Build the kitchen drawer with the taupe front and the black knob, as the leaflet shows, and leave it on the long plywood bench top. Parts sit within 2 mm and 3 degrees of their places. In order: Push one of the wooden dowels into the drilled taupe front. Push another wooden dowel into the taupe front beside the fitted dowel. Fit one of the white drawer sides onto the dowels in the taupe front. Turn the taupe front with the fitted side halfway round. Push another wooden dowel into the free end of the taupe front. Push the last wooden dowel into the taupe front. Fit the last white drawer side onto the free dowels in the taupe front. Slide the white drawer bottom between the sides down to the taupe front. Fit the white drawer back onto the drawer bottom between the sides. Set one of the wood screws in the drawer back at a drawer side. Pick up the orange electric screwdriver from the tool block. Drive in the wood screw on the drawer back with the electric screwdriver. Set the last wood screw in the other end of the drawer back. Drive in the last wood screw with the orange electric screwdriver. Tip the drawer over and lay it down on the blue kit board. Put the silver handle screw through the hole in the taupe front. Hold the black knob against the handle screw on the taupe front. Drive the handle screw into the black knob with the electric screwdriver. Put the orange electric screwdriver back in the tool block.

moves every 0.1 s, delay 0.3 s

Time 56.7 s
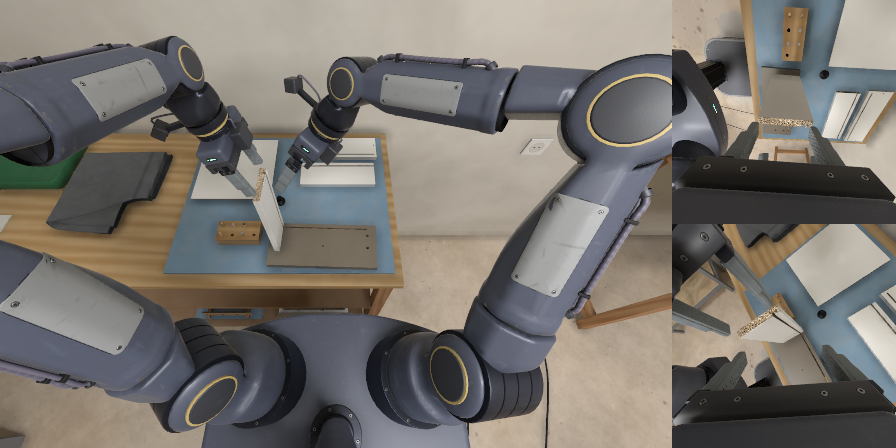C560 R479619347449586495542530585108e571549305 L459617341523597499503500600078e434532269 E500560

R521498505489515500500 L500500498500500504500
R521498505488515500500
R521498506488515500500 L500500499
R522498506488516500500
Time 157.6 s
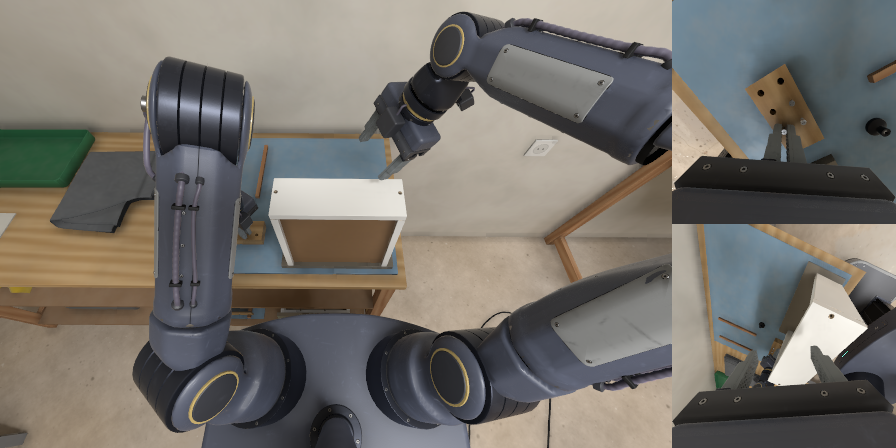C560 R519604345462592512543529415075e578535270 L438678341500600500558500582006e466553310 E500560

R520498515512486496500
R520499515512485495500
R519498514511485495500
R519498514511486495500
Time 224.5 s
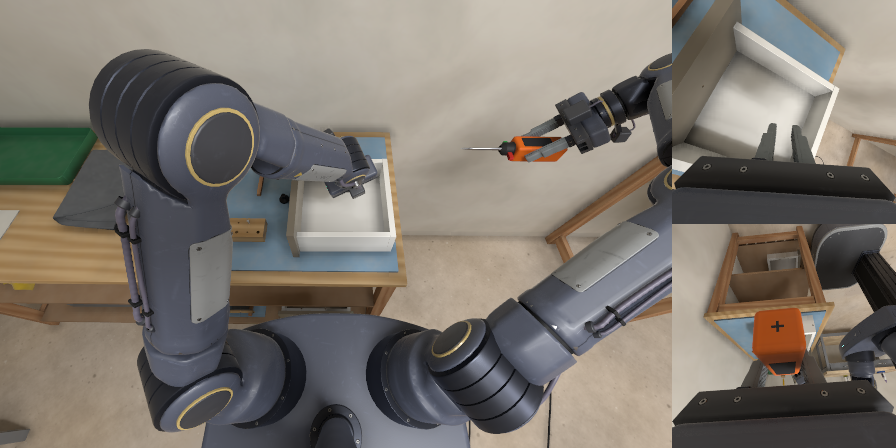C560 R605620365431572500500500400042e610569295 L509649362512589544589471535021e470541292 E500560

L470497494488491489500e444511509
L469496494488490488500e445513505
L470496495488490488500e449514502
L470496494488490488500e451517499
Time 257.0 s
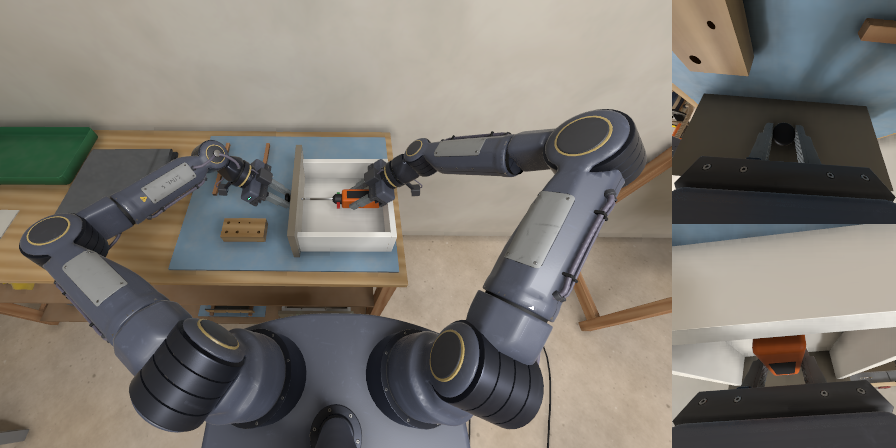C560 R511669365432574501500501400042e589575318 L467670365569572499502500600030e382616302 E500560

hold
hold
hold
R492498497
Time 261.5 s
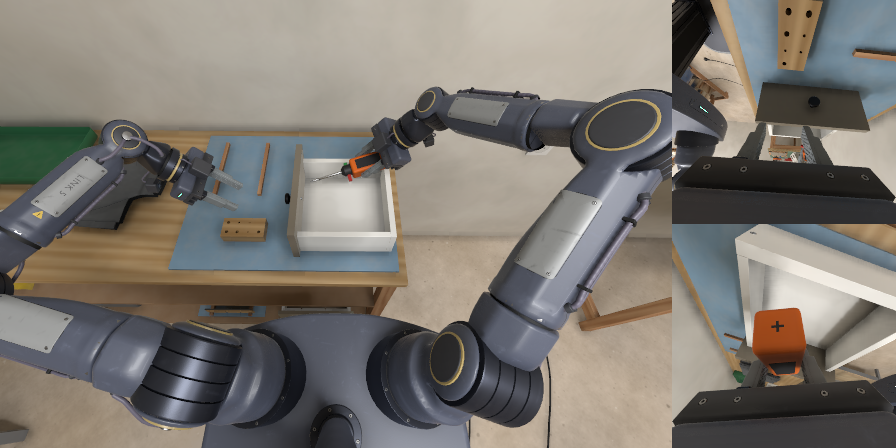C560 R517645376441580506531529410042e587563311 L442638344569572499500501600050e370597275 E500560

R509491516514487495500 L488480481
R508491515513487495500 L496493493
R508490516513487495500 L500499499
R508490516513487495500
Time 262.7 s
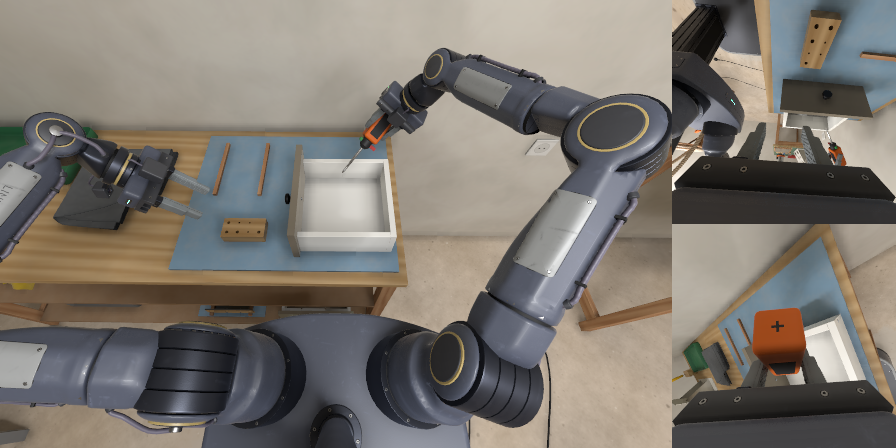C560 R526635397452584523579553471042e587566314 L432624331569572499501501600050e369590257 E500560

R508490515513487495500
R507489516513487495500
R507489516514487495500
R507489515513487495500
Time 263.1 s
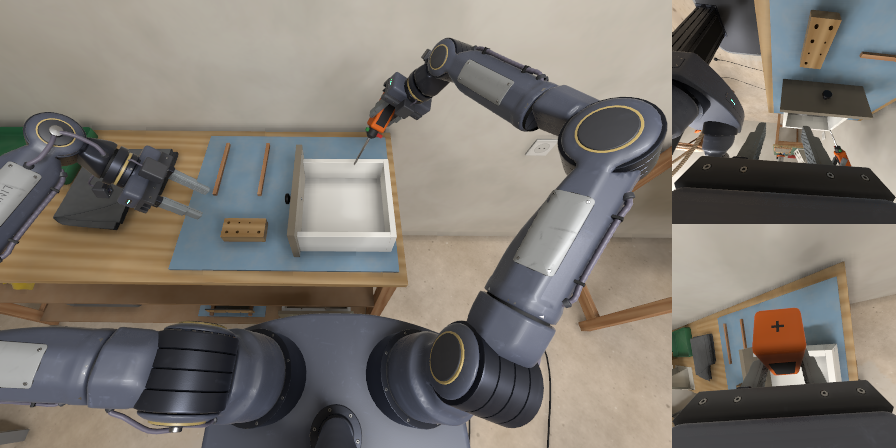C560 R529631405453583530587550498042e587568315 L432624331569572499501501600050e369590257 E500560

R508490515513486495500
R507489516513487495500
R507489516514487495500
R506489515514487495500
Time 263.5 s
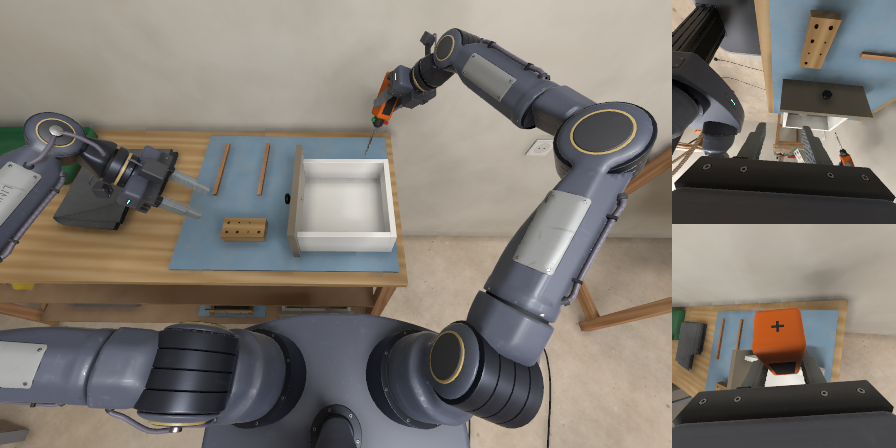C560 R532627412453580537588541524042e588571317 L432624331569572499501501600050e369590257 E500560

R508489515514487495500
R507488515513487496500
R507489515513487495500
R506490515513487495500
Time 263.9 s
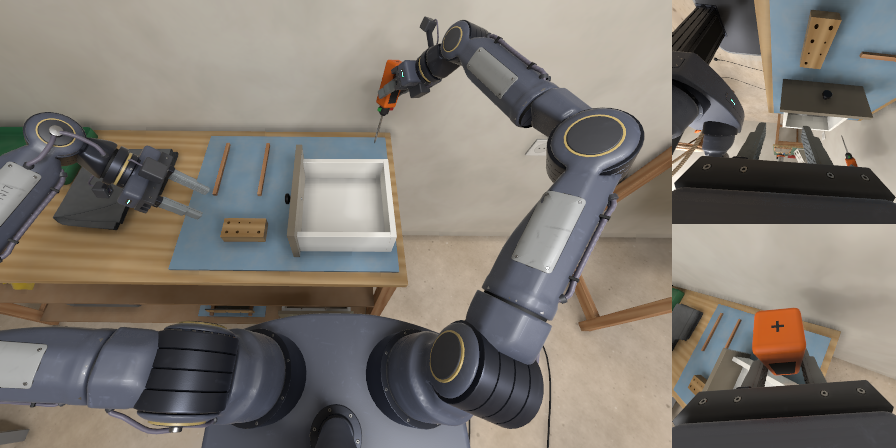C560 R534623419451576543583527548042e588575319 L432624331569572499501501600050e369590257 E500560

R506489515514486495500
R506489514513487495500
R504492508508492497500
hold
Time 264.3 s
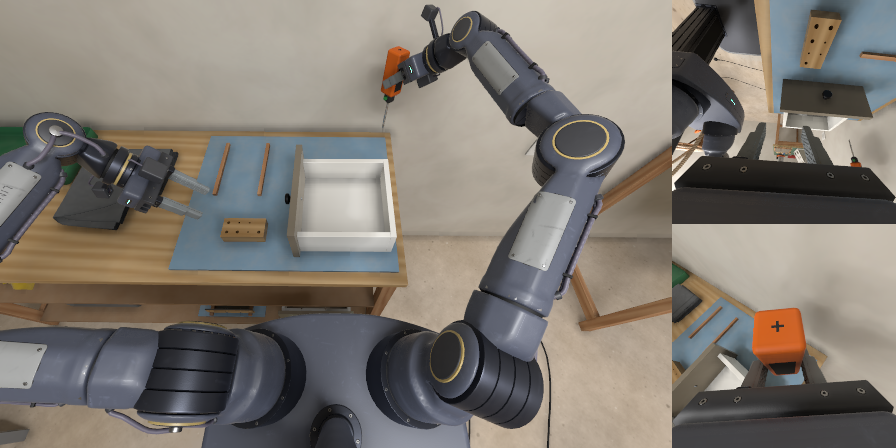C560 R537619426447571546573510568042e588580322 L432624331569572499501501600050e369590257 E500560

hold
hold
hold
B500501500
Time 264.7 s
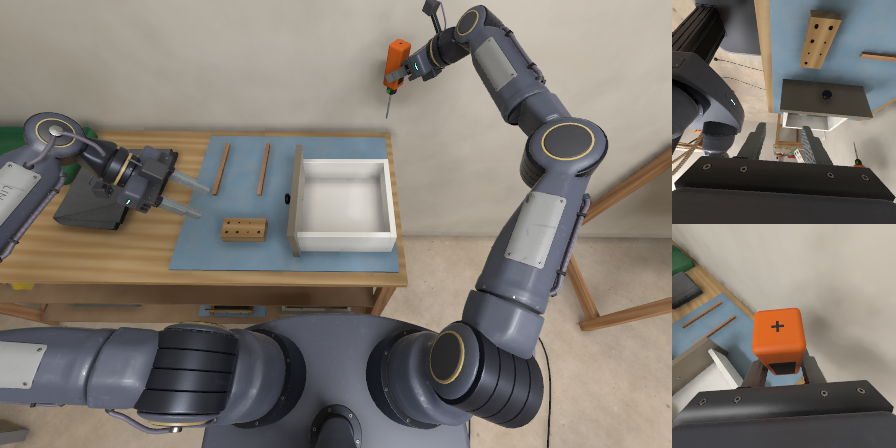C560 R538617429445569548566501575042e586583325 L432624331569572499501501600050e369590257 E500560

B499506500
B499513500
R499498498 B498520500
B497526500
B496533500
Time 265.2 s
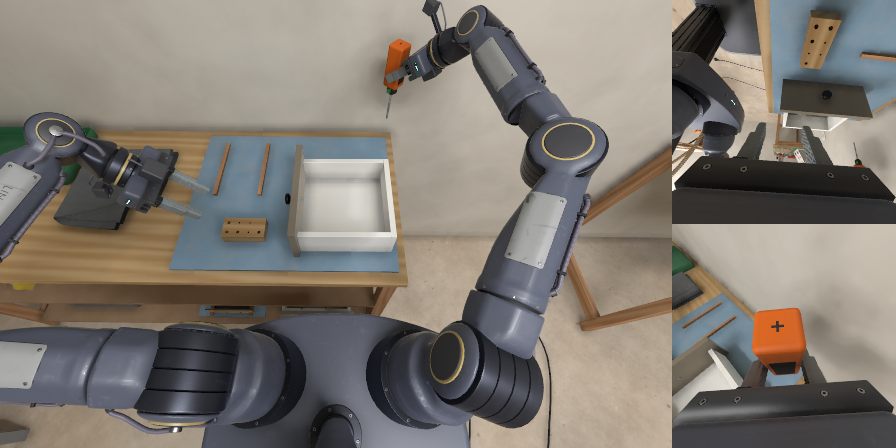C560 R538617429445569548566501575042e585583324 L432624331569572499501501600050e369590257 E500560

B496539500
B495544499
B495550499
B494554500
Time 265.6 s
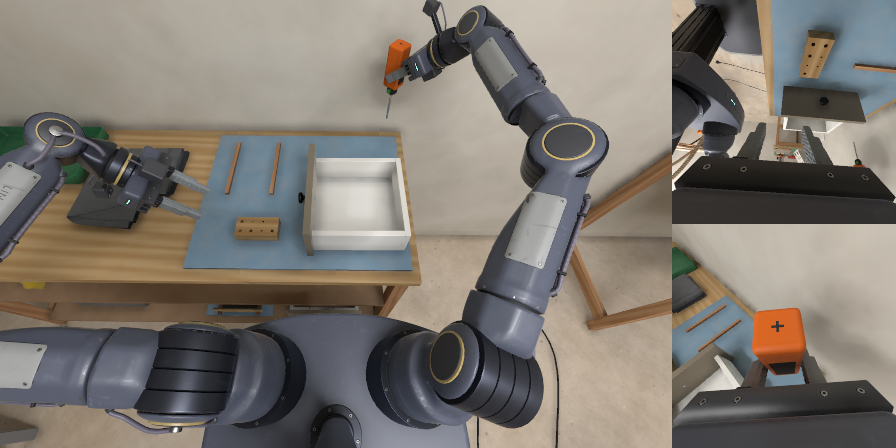C560 R538617429445569548566501575042e585583324 L432624331569572499501501600050e369590257 E500560

B494558500
B493563500
B493566500
B492569500
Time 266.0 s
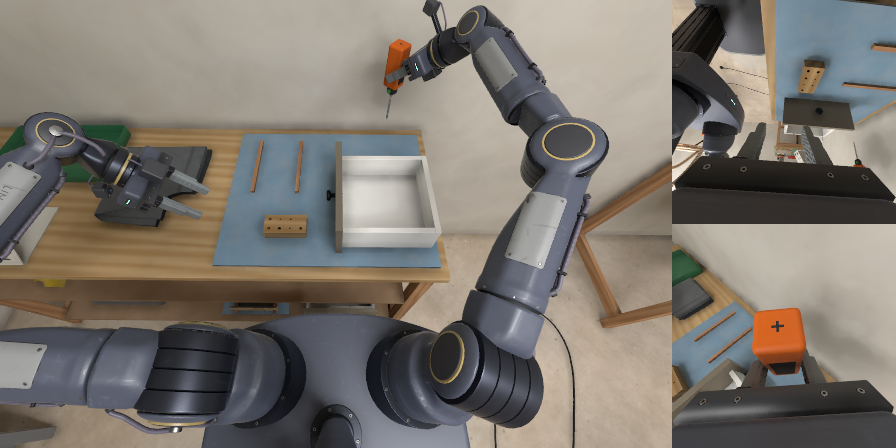C560 R538617429445569548566501575042e586583324 L432624331569572499501501600050e369590257 E500560

B493570499
B492572499
B492572500
B492572500
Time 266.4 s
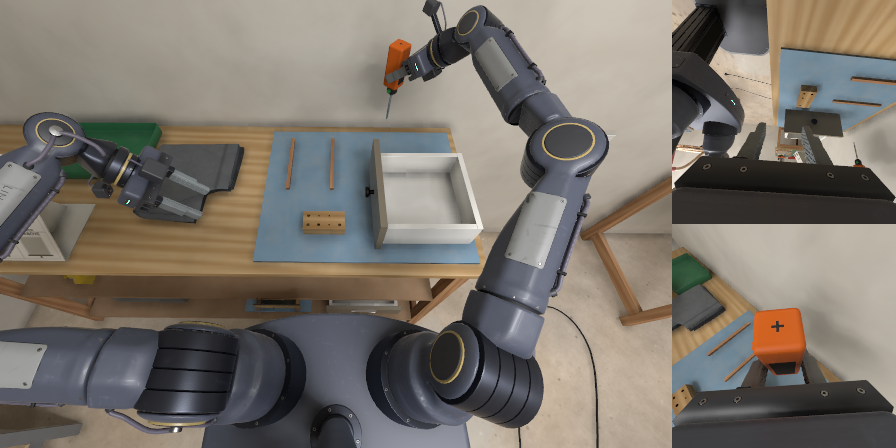C560 R538617429445569548566501575042e586583324 L432624331569572499501501600050e369590257 E500560

B492574500
B492571500
B492571500
B493568499
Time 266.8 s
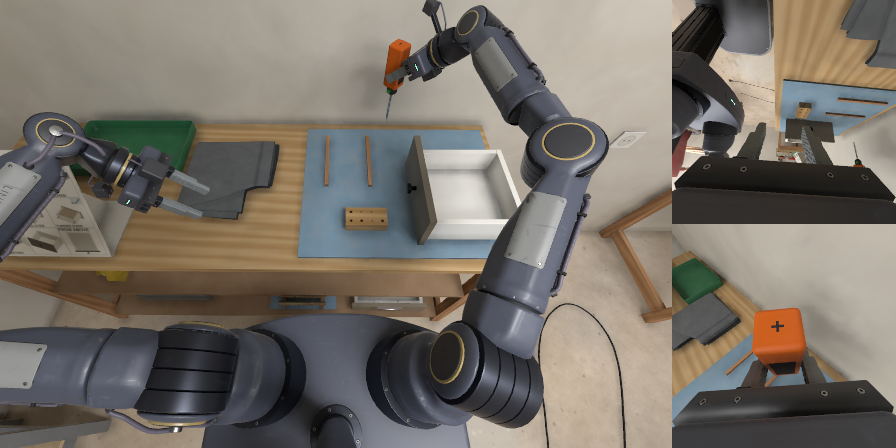C560 R538617429445569548566501575042e585583325 L432624331569572499501501600050e369590257 E500560

B493566499
B494562500
B494558500
B494553500
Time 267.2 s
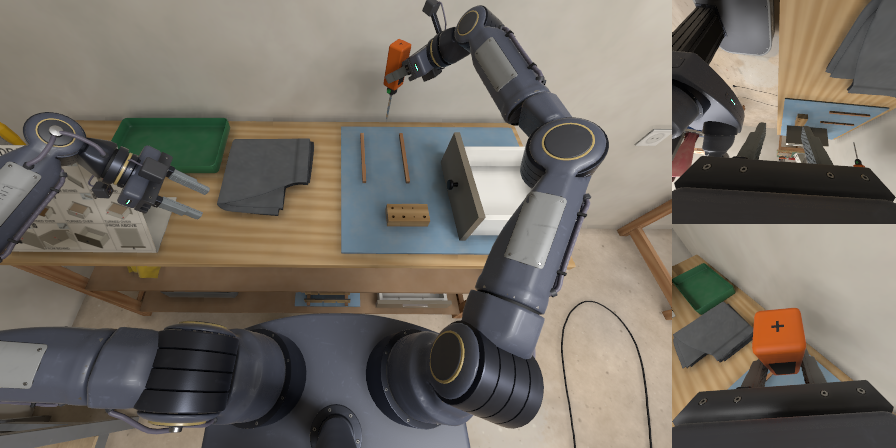C560 R538617429445569548566501575042e586583325 L432624331569572499501501600050e369590257 E500560

B495549500
B496543500
B496536499
B496531499
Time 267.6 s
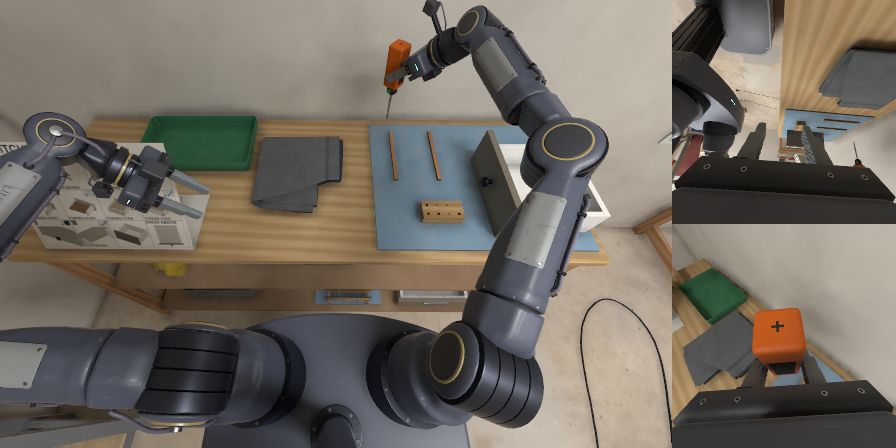C560 R538617429445569548566501575042e586583324 L433624331569572499501501600050e370590257 E500560

B497524500
B498517500
B499510500
B500505501
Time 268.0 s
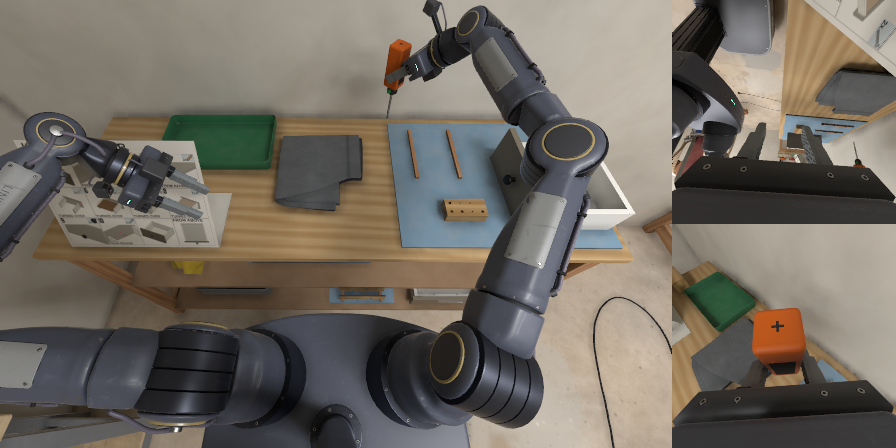C560 R539617429445569548566501575042e586584324 L433624331569572499501501600050e370590257 E500560

B502506508
B506513518
B510524531
B513533543
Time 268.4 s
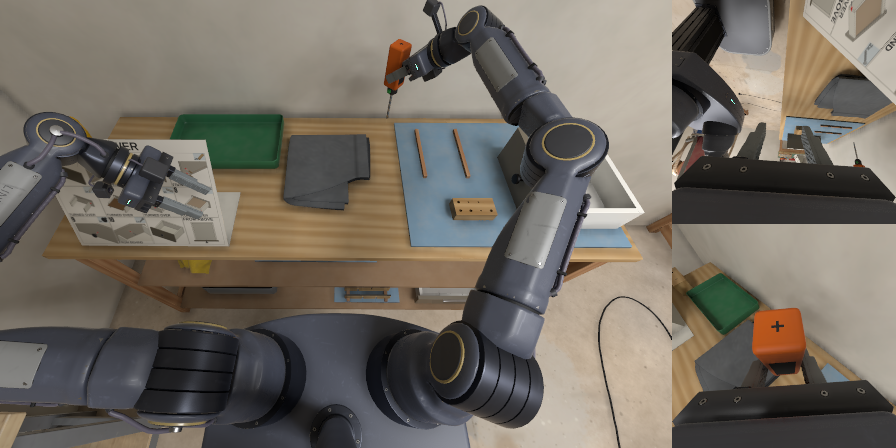C560 R538617429445569548566501575042e586584325 L433624331569572499501501600050e370590257 E500560

B516541553
B518547561
B519553568
B521558575
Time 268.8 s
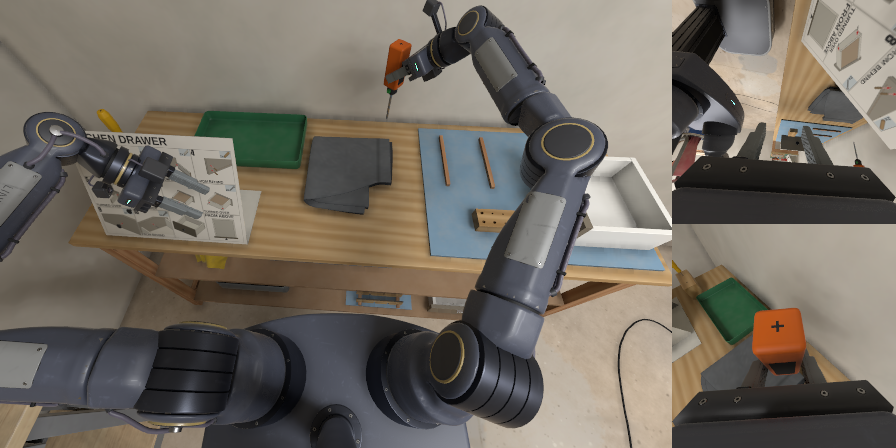C560 R538617430445568548566501575042e585584325 L432624331569572499501501600050e368590257 E500560

B521559576
B521560578
R500498498501500500500 B521558576
B520556573
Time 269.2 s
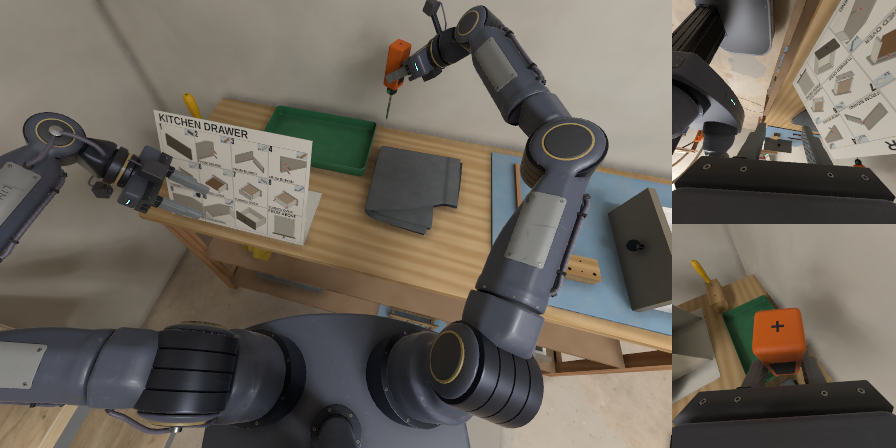C561 R538617429445569547566501575042e586583324 L432624331569572499501501600050e369590256 E500560

B519553568
B517546560
B515538550
B511529539
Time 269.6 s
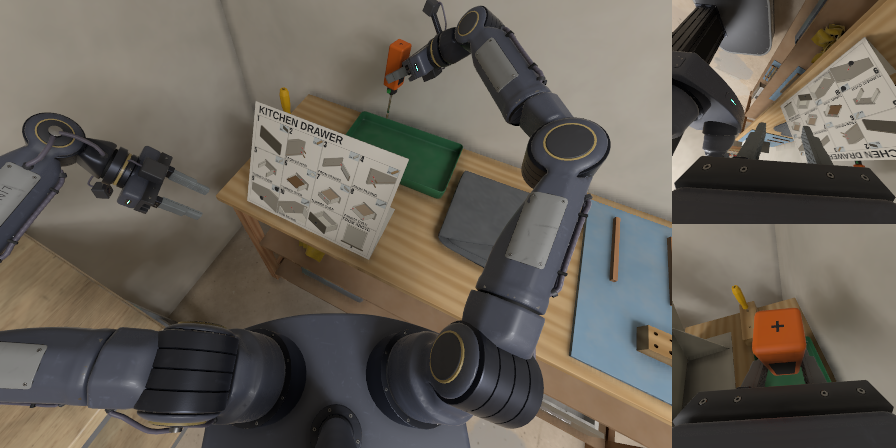C561 R538617429445568548566501575042e586583324 L432624331569572499501501600050e369590256 E500560

B508521528
B505511515
hold
hold
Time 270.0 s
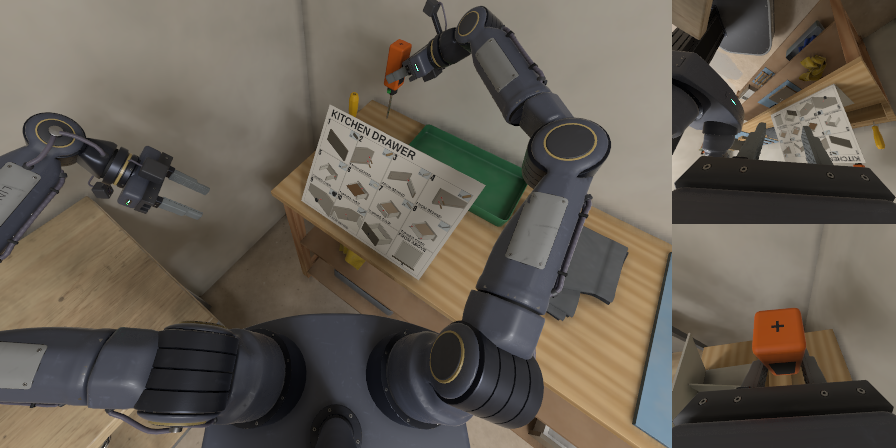C561 R539617429445569548566501575042e587583324 L433624331569572499501501600050e370590256 E500560

hold
L499500499
hold
hold
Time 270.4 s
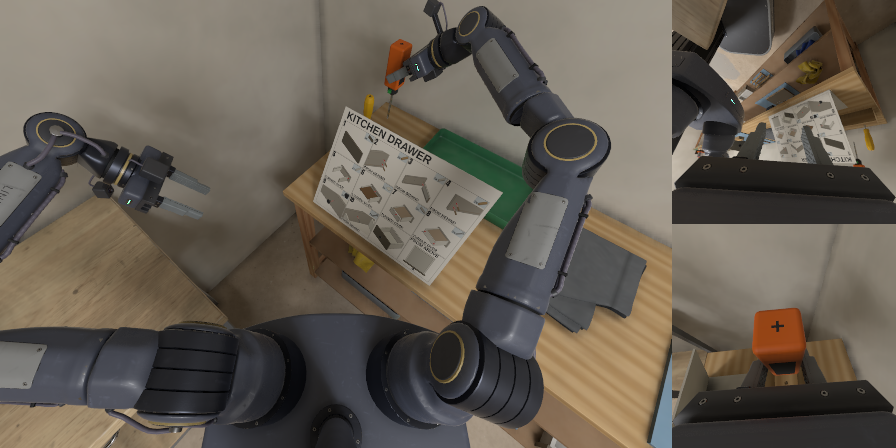C560 R539617429445568548566501575042e586583324 L433624331569572499501501600050e369590257 E500560

hold
R501508496
R502518493
R503523492
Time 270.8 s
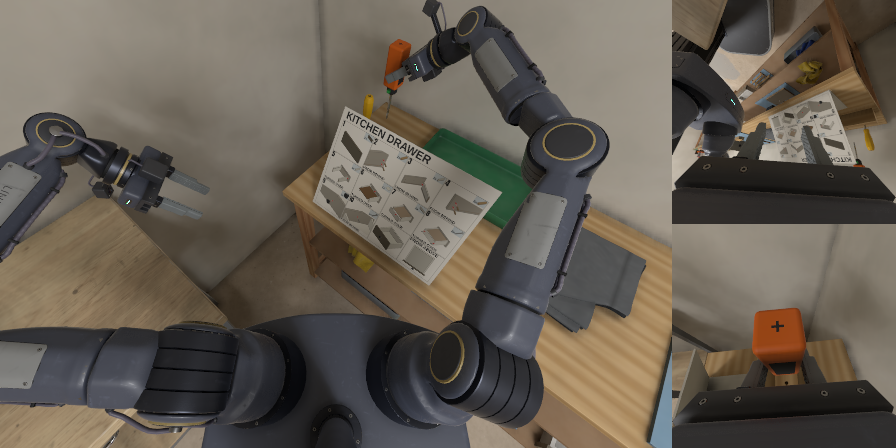C560 R538617429445568548566501575042e586583324 L433624331569572499501501600050e369590257 E500560

R503521492
R501522492500500499500
R501520493
R501512495
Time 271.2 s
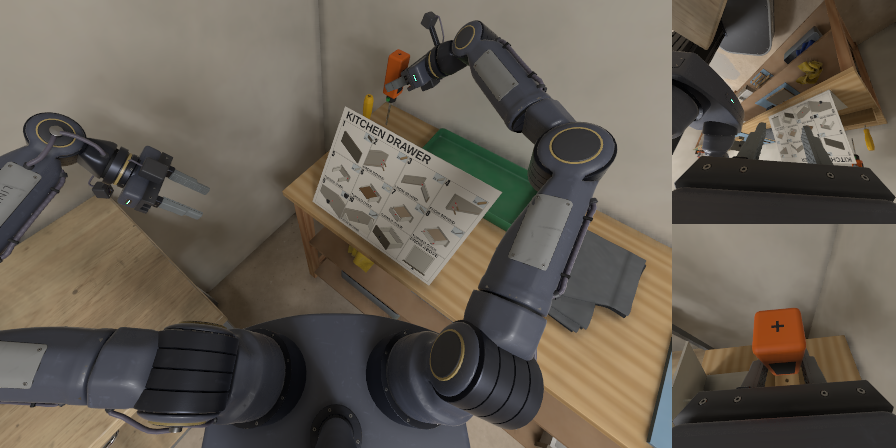C560 R539624428445568548566501575042e590585323 L432624331569572499501501600050e369590257 E500560

hold
hold
hold
hold
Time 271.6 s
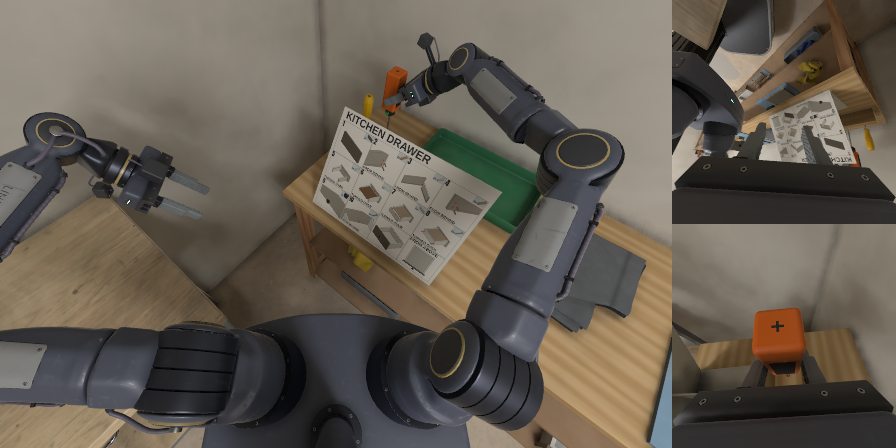C560 R539632425446569548566500575042e593586322 L432624331569572499501501600050e369590257 E500560

R501504498
R502510498
R502511499
R501508499
R501509499
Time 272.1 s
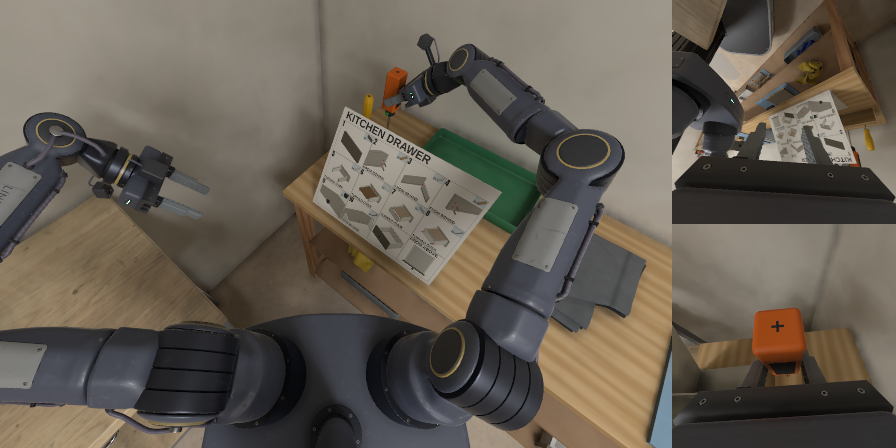C560 R539633425446569548566500575042e593587322 L433624331569572499501501600050e369590257 E500560

R501512498
R501517498
R501521499
R501523499
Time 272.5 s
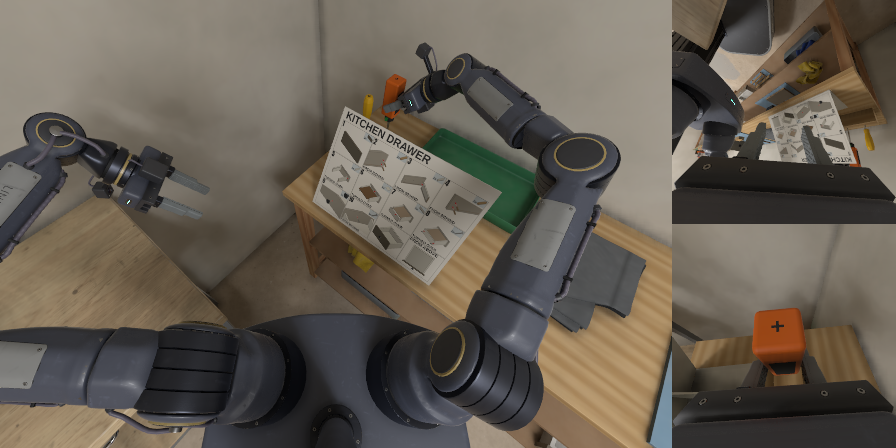C560 R539638426446569548566500575042e594589322 L433624331569572499501501600050e369590257 E500560

R500520498
R500514498
R501509498
R501503499
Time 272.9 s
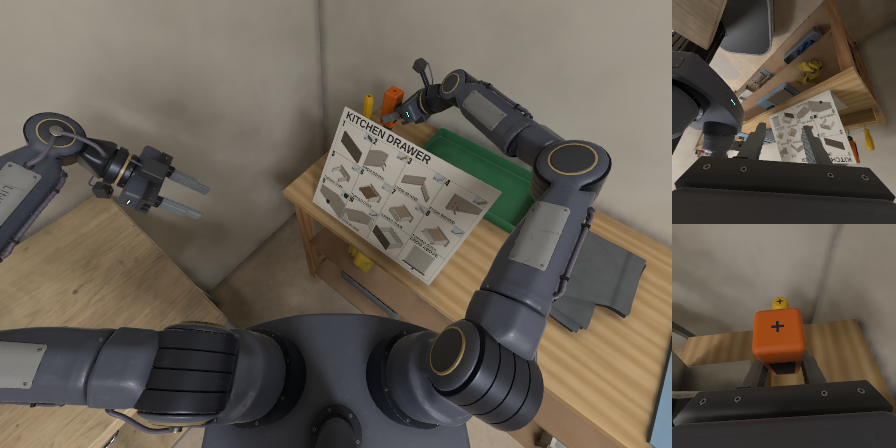C560 R539647425446569548566500575042e595594323 L432624331569572499501501600050e369590257 E500560

hold
hold
R500499499500500500533
hold
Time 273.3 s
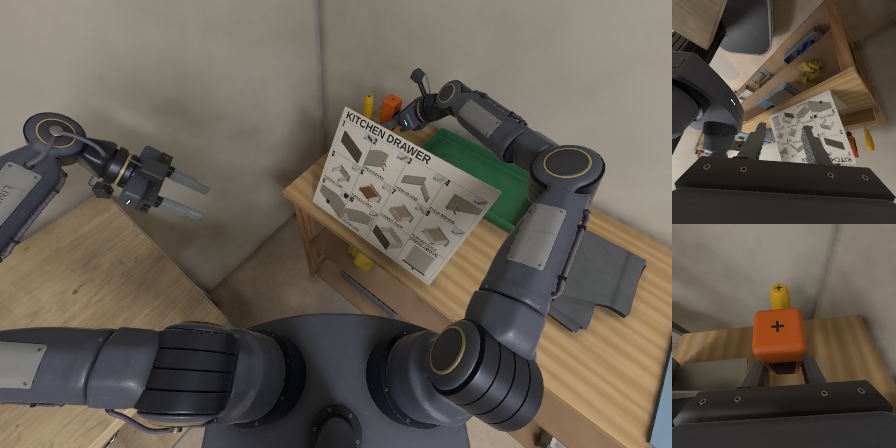C560 R539652425446569548566500575042e595596324 L432624331569572499501501600050e369590257 E500560

hold
hold
hold
hold
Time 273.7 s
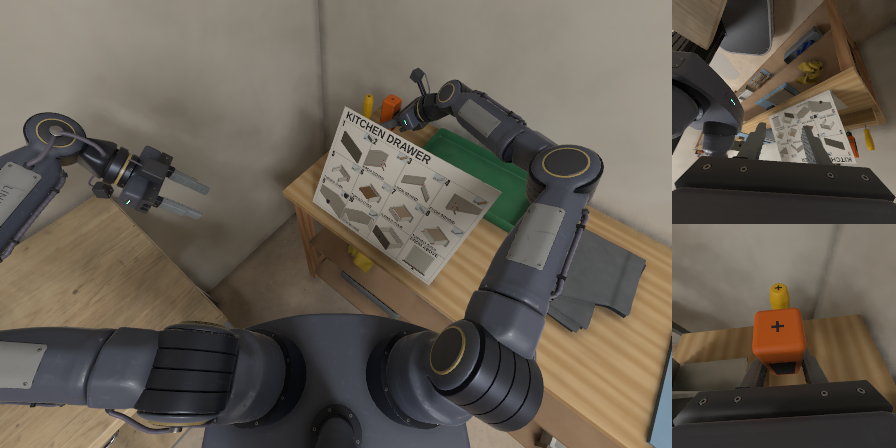C560 R539652426446569548566500575051e595596324 L433624331569572499501501600050e369590257 E500560

R502498497
R508490492
R514482487
R517478484
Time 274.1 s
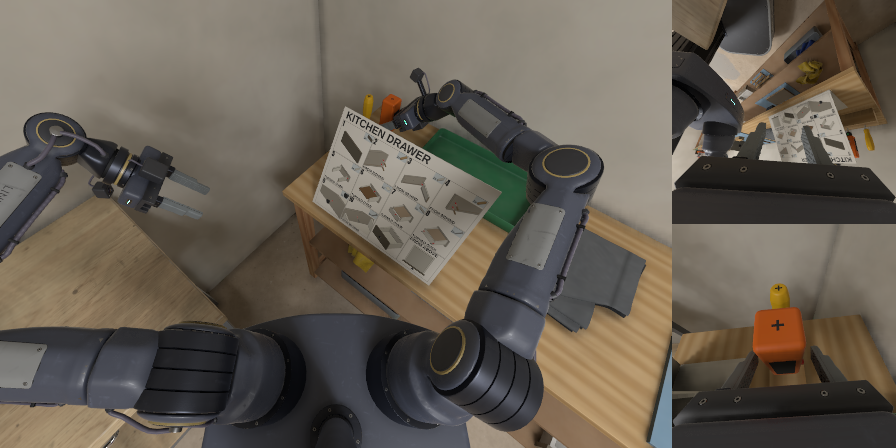C560 R539652425446569548566500575075e595596324 L433624331569572499501501600050e369590257 E500560

R518477484e516488484
R520474482
R522472480
R522471479
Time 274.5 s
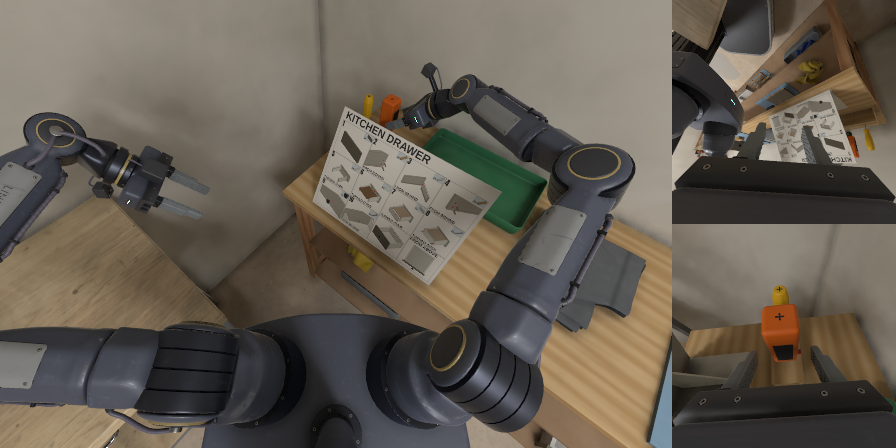C560 R545645420446569548566500575075e599591319 L432624331569572499501501600050e369590257 E500560

R522471479
R523471479
R521473481
R513482488
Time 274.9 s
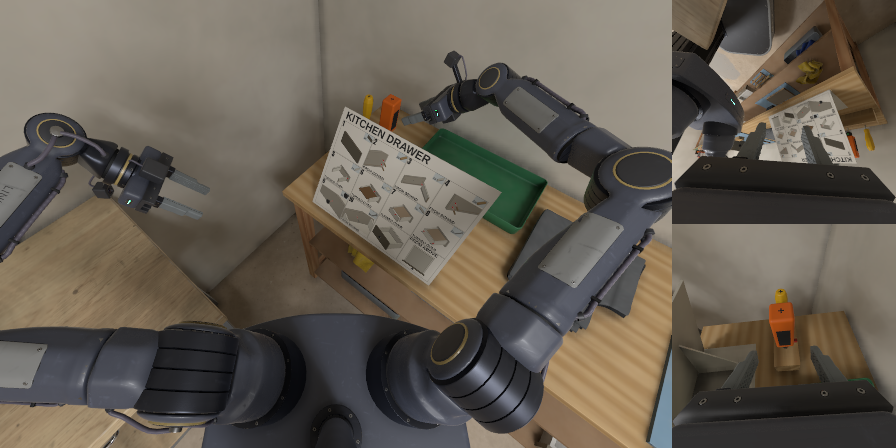C560 R554633412446569548566500575075e606584310 L432625331569572499501501600050e369590257 E500560

R504494495
hold
hold
hold
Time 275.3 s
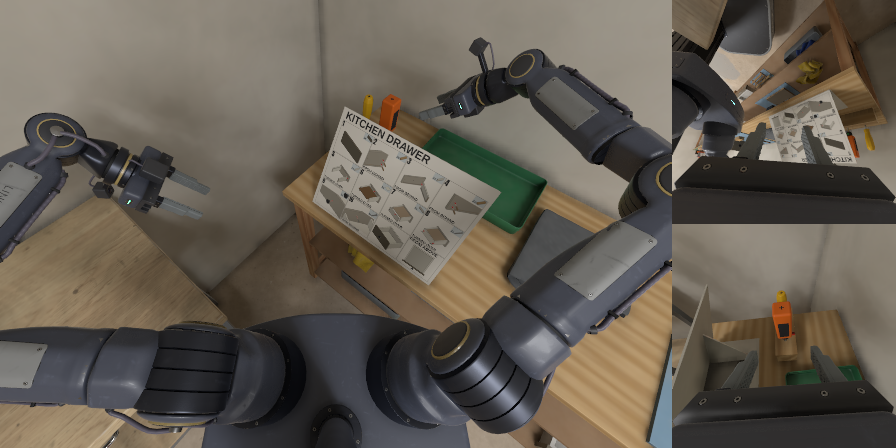C560 R561624407446569548566500575075e610577302 L432625331569572499501501600050e369590257 E500560

hold
hold
hold
hold
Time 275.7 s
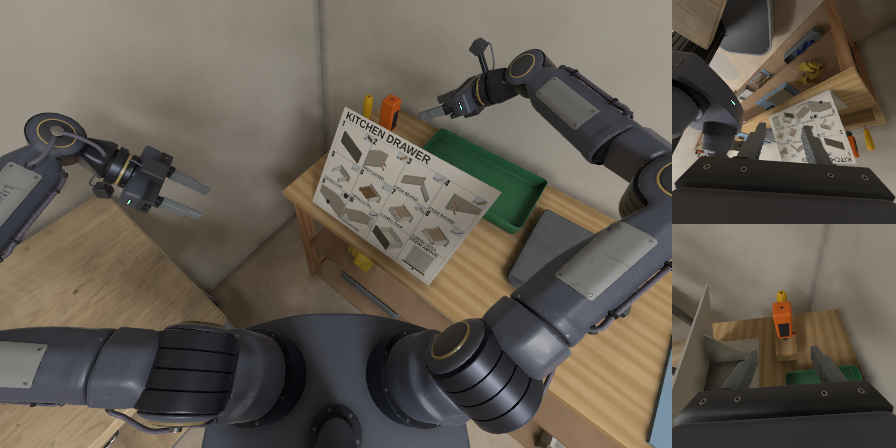C560 R561625406446569548566500575075e610577302 L432625331569572499501501600050e369590257 E500560

hold
hold
hold
hold
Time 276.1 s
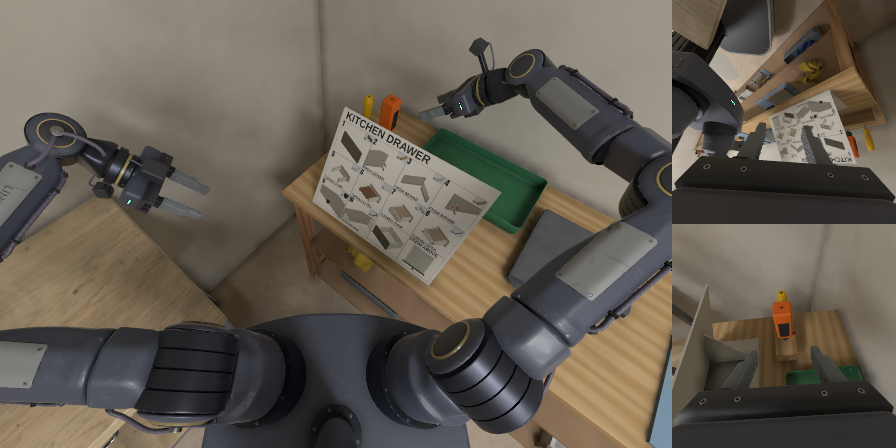C560 R561625406446569548566500575075e610577302 L432625331569572499501501600050e369590257 E500560

done
